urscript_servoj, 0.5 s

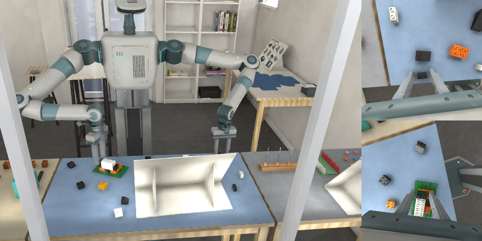R joints 59 43 -89 128 -120 89 22, 416 -172 68, 0 0 -100, -89 45 0, 49. L joints 56 82 -97 119 63 -58 47, 365 481 18, 0 0 -100, 2 -100 0, 52. Torso joints 808. Base. Camera 1714 17 934, -88 15 -45, 15 99 3
servoj([1.0317, 0.7436, -1.5451, 2.2411, -2.0931, 1.5514, 0.3912]) # right
rq_move(157) # right
servoj([0.9849, 1.4254, -1.6976, 2.0823, 1.0910, -1.0143, 0.8244]) # left
rq_move(152) # left
set_torso([0.808])
set_base([0.000, 0.000, 0.0000])

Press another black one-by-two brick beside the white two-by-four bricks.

servoj([1.1107, 0.7190, -1.4351, 2.0228, -1.9553, 1.5621, 0.4077]) # right
rq_move(151) # right
servoj([0.9808, 1.4222, -1.6981, 2.0784, 1.0874, -1.0095, 0.8286]) # left
rq_move(255) # left
set_base([0.000, 0.000, 0.0002])
